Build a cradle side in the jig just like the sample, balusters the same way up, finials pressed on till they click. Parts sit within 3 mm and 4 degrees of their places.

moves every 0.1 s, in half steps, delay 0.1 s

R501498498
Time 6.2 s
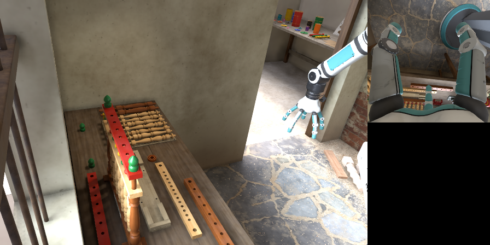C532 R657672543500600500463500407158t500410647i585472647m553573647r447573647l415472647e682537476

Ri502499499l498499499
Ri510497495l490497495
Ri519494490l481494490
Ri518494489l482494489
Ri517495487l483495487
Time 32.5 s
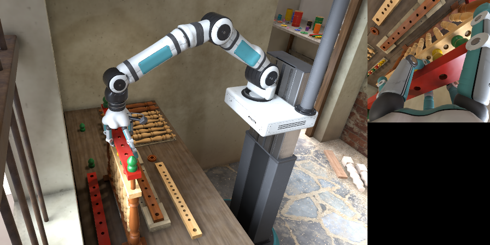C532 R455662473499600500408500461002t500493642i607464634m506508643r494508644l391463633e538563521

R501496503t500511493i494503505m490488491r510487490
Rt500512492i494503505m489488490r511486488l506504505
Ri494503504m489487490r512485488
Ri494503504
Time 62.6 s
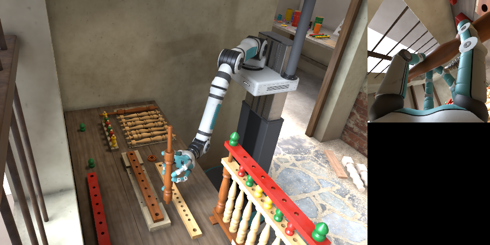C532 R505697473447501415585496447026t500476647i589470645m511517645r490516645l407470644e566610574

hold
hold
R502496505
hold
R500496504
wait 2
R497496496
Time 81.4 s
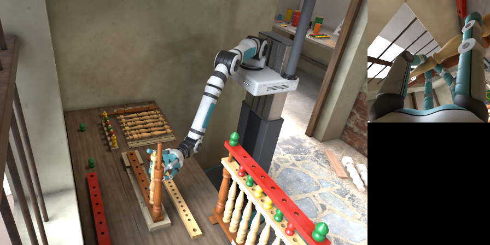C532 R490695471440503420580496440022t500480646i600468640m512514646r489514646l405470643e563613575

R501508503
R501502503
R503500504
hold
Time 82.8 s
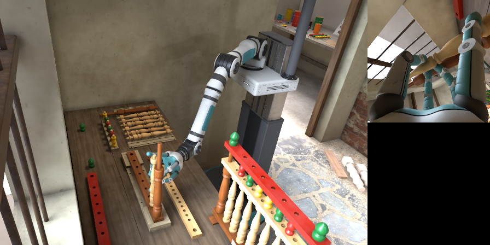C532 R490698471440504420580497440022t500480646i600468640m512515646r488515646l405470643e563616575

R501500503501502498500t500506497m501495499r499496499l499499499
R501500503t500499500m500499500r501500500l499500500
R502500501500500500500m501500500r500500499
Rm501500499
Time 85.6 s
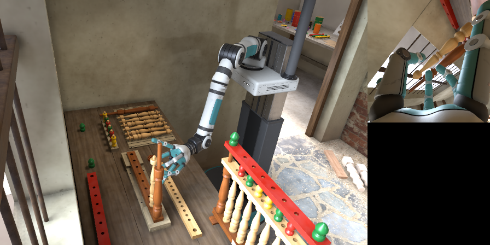C532 R494699487427511432566482427034t500475645i611464631m515521645r485520645l388464630e566604574

R483502536489530477500t500499500i502499498m500500501r500500501l499500500
R484504537488530479500t500496502i503499496m502503502r498503502
R485504540488530479500m503504502r497504502l498499498
R486502542488530479500i503499497
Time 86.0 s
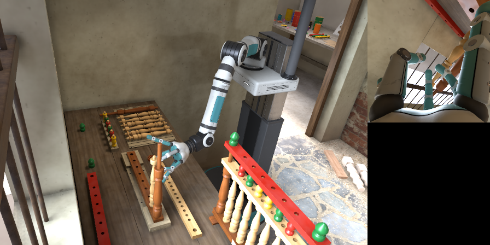C532 R490701495417520448544466417034t500475645i611464631m515520646r486520646l388464630e568601574

R485502544486530478500
R484506546486530478500
R486506547485530480500
R486504547486530482500
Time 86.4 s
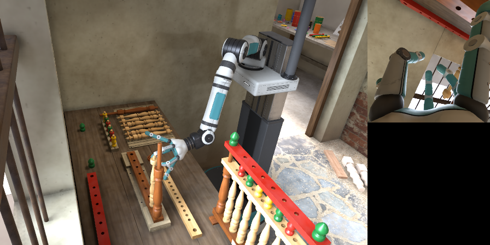C532 R487702504411530464518452414039t500473647i611464631m516522647r484522647l387463629e569597574

R488506548487530480500
R487506549485530480500
R489506550485530481500
R491508551484530483500
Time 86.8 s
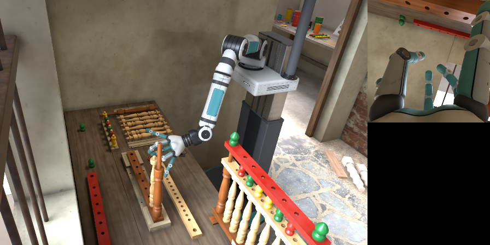C532 R484704514410540481492442419039t500473647i611464631m516522647r484522647l387463629e568594575

R490508553484532483500
R489508555486532484500
R489508555486532484500
R491508556484532483500
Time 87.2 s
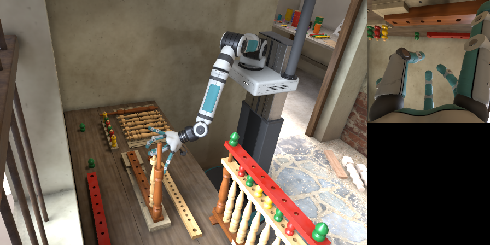C532 R481707526413549496467435431039t500473647i611464631m516522647r484522647l387463629e566591577

R491508556483532485500
R491508556485532486500
R493508556485532486500
R494508559484532488500
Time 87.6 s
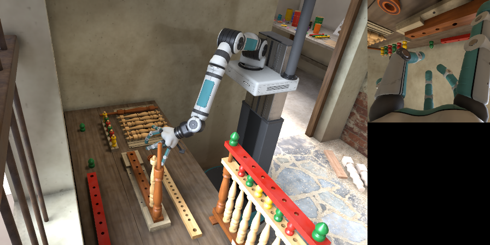C532 R480710538420559509445433450039t500473647i611464631m516522647r484522647l387463629e563589580

R493510561484532488500
R493508561484534488500
R494508559486534489500
R495510560486534489500
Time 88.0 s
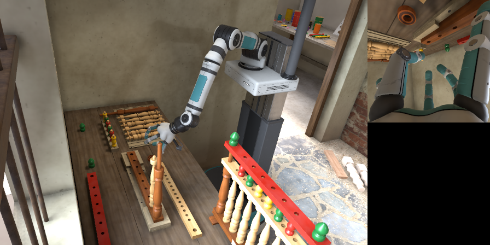C532 R478712550429568520429434474039t500473647i611464631m516522647r484522647l387463629e559586584

R497510561486534489500
R497510561485534490500
R497510561485534490500
R500510560485534490500
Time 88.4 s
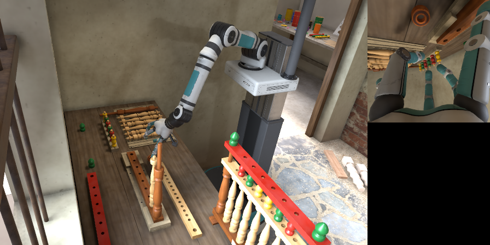C532 R478715563441576528421439500039t500473647i611464631m516522647r484522647l387463629e554584589

R500510560486534491500
R502510561486534493500
R502510561486534493500
R501510558486536493500
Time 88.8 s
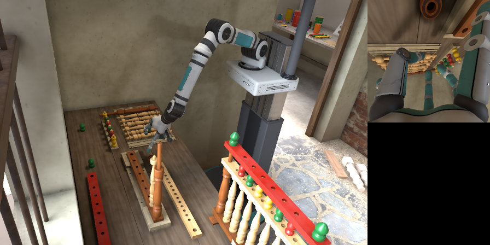C532 R478718576454583533421445527039t500473647i611464631m516522647r484522647l387463629e550582595

R502510556486536493500
R503510557487536494500
R503510557487536494500
R504512555487536496500
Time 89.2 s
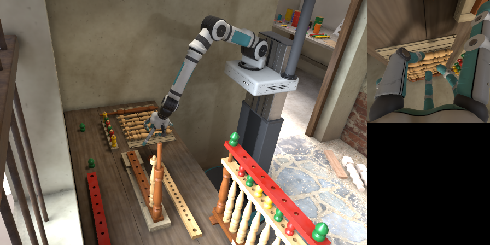C532 R479721588467588534429453553039t500473647i611464631m516522647r484522647l387463629e545581601

R504512555487536496500
R505510554487534496500
R504510551487534496500
R504508546488532497500
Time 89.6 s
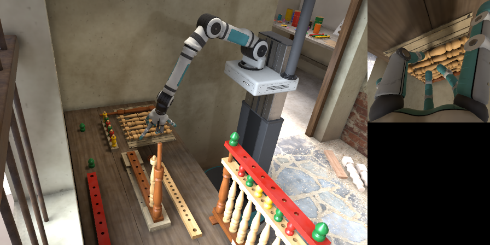C532 R480724599479592532445462574039t500473647i611464631m516522647r484522647l387463629e541581608

R503508539492528498500
R502504528494520499500
R502502519496512498500
R502500510498506499500
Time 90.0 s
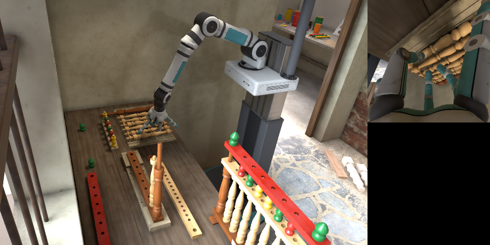C532 R480726607487595529461468586039t500473647i611464631m516522647r484522647l387463629e538581614

hold
hold
hold
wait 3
R499510506
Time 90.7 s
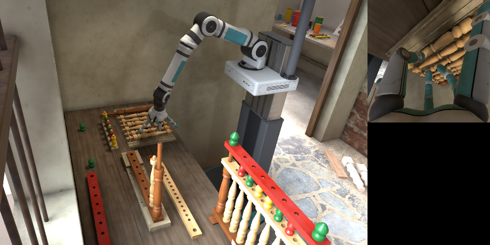C532 R481726608488595529463469588039t500473647i611464631m516522647r484522647l387463629e537581614

R499524511
R497538514499498502500
R495548515
R497550516
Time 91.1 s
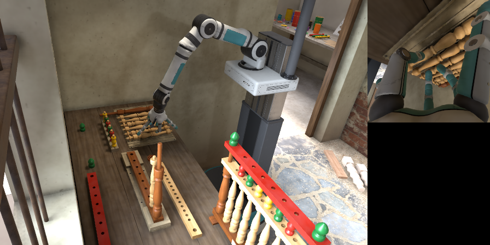C532 R480731609488595529463469588039t500473647i611464631m516522647r484522647l387463629e536584614

R497542516
R497528512
R498518508
hold
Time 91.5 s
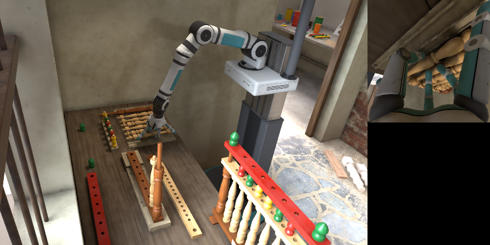C532 R479741612488595529463469588039t500473647i611464631m516522647r484522647l387463629e533592615

hold
Rt500502500i501499498m499498500r501498500
Rt500505500m497496500r503495500
Rt500508500m495493500r505493500
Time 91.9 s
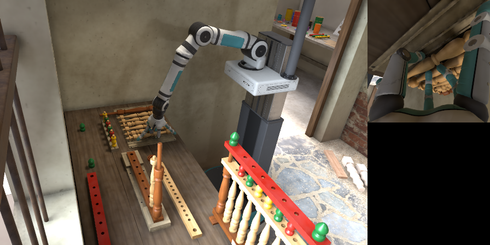C532 R479742612487595529463469587037t500474647i610464631m516522647r484521647l387463629e532593615

Rt500510500i503499497m494491500r506491500
Rt500505500m497495500r504495500
Rt500506496m496495496r504494496
Rt500519488i501500499m490486489r511485488l503501503
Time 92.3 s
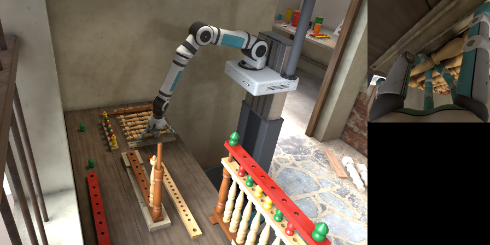C532 R479741612487595528463469587026t500479648i609464632m512517648r488517649l387463629e532593615

Rt500529480i498501502m485479483r515478482l506502505
Rt500532476i495502504m487478483r515477481l508503507
Rt500533475i495502504m491479486r511477483
Ri495502504m492480487r509478485l506502505
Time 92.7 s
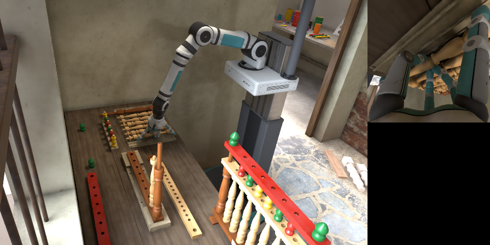C532 R479742612487595528463469587018t500480646i605466636m506514644r494514644l394465635e532593615

Ri494502504m493479487r508477485l506502505
Rr507477485l506502504
Rm494478487l503501502
R502490501i496501502r506476485l502500501
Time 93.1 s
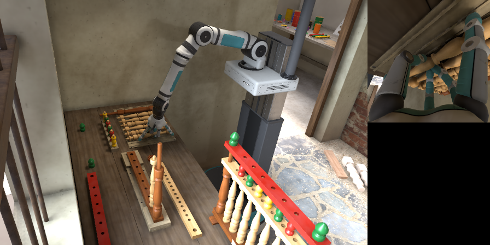C532 R479742612487595528463469588018t500480646i599468641m506514644r493514644l401468640e532593615

R504480497i495501503m495478486l503501502
R505460489
R505444480501496498500t500533474i496501502m496477486r505475485
R499446466504484500500
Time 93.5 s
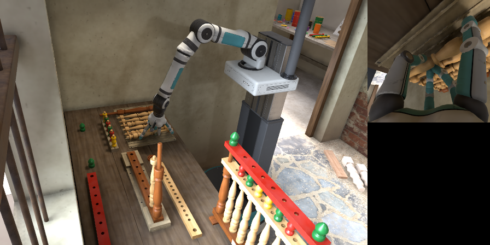C532 R480736610487595528462469587018t500480646i594469643m507514644r493514644l403469642e534589615

R491460454509472504500t500532476m497477487r503475486
R490468448511464505500i498501501
R488468447511462505500
R488470447512464508500t500532475i498501501m498477487r502474485
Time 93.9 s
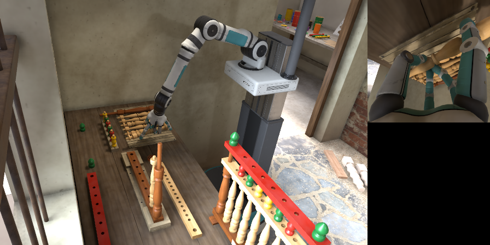C532 R477727600479593531445463575018t500480646i591470644m507514644r493514644l404469642e538584610

R488472447512464508500
R490472446513464506500t500533475m500477488r501474486
R490472446513464506500
R490474448514466509500
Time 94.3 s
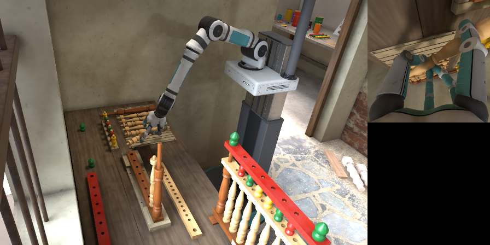C532 R474721588466588532430453554018t500480646i590471645m507514644r493514644l404469642e543583603

R490474448514466509500m501477488r500474486
R491476449514466509500
R491476449515466510500t500533474m502477488r499474486
R493476450515466510500
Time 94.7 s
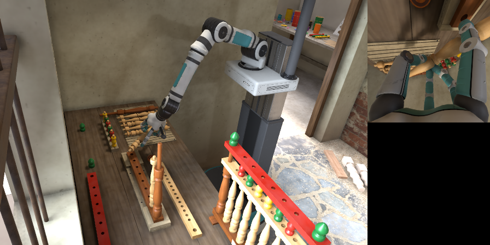C532 R471716576452582531422444529018t500480646i590471645m507514644r493514644l404469642e547583597

R494476448514466511500m503477489r498474487
R494476448516466512500
R494476448517466511500m504477489r497474487
R494476448516466512500
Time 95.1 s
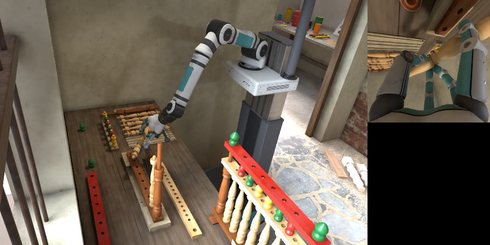C532 R469711564439574527423436501018t500480646i590471645m507514644r492514644l404469642e551583592

R495478451516468512500m505477490r496473487
R498478450516468512500
R498478450518468513500
R499478448517468515500m506477490r495473487
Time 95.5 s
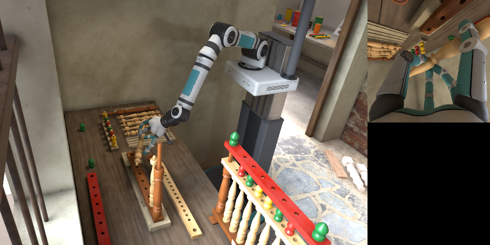C532 R467707553427566519432432475019t500480646i590471645m508514644r492514645l404469642e555585588

R499478448517470515500
R500478449517470515500
R502478450517470515500
R502478450516470517500t500534473m507477489r494473487
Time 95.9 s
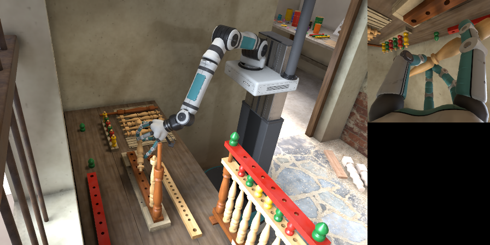C532 R467702541417555510448430451019t500480646i590471645m509513645r491514645l404469642e558587585

R504480451518470518500
R506482452518470518500
R508482451518470518500
R508480451518470518500
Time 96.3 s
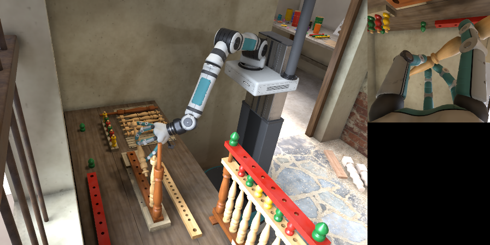C532 R467698529410544497470433432020t500480646i590471645m511513645r489513646l404469642e560590582

R510482452518470518500
R512484452517470519500
R514484453516472521500m503477489r499474486
R514484453516472521500t500532475m501476488
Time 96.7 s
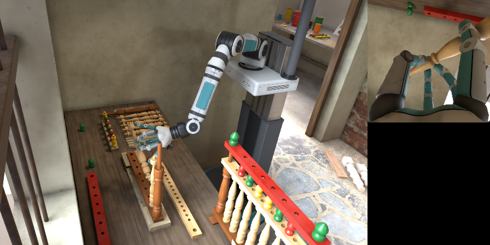C532 R469695517407533482495442419021t500482644i590471645m513514646r487514646l404469642e562592580

R515486456517472519500
R518488458517472519500m500476488r501473485
R520488459515472520500
R522490460514472522500
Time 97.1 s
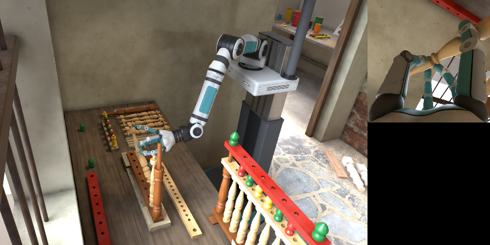C532 R472692506408522467520454414021t500482644i590471645m513514646r487514646l404469642e563595578

R524492460515472523500m499476487r502473484
R525492463515472523500
R526494464515472523500
R527496467515472523500
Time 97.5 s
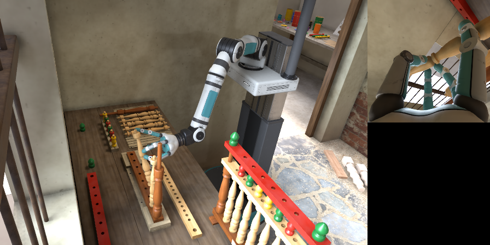C532 R477690497414512450544470416021t500482644i590471645m513514646r487514646l404469642e563598577

R528500469514472522500t500531476m498477487r504473484
R531500473514472522500
R530502475514472522500
R525506476510476520500m497477487
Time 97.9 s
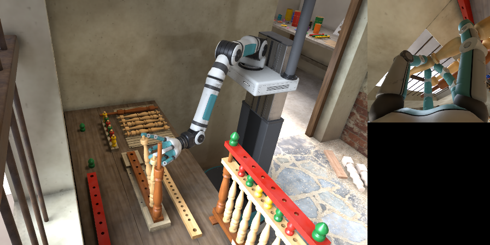C532 R484691489425505434565488425021t500482644i590471645m513514646r487514646l404469642e562602577

R515510478508480515500
R502512481505488509500m496477487r505473483
R493510488
R494504495
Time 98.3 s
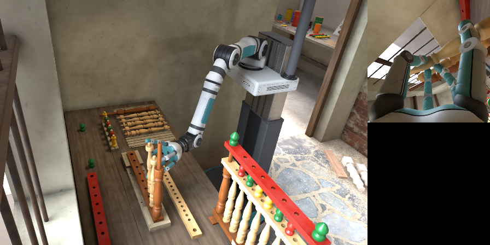C532 R486694484433502426574499433021t500482644i590471645m513514646r487514646l404469642e561607577

R497498501
hold
Rm495477486r506473482
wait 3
R499498502t500531477m494477486r507473482
R496500503
